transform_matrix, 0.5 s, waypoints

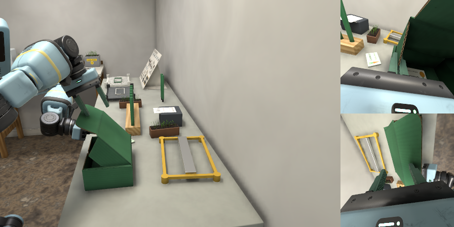R 585 -24 1023, 38 1 -92, -92 -1 -38, 62. L 601 81 884, 97 0 -23, 1 -100 2, 2. Base. Camera 691 -847 1307, 16 92 -36, 98 -17 0
right matrix: 0.013 -0.923 0.384 0.585 -1.000 -0.011 0.006 -0.024 -0.001 -0.384 -0.923 1.023; gripper: 0.062
left matrix: 0.227 0.007 0.974 0.601 0.017 -1.000 0.004 0.081 0.974 0.016 -0.228 0.884; gripper: 0.002
base: 0.000 0.000 0.000

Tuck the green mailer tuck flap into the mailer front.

right matrix: 0.006 -0.928 0.372 0.604 -1.000 -0.005 0.002 -0.024 0.000 -0.372 -0.928 0.957
left matrix: 0.241 0.011 0.970 0.601 0.014 -1.000 0.008 0.081 0.970 0.012 -0.241 0.884; gripper: 0.000
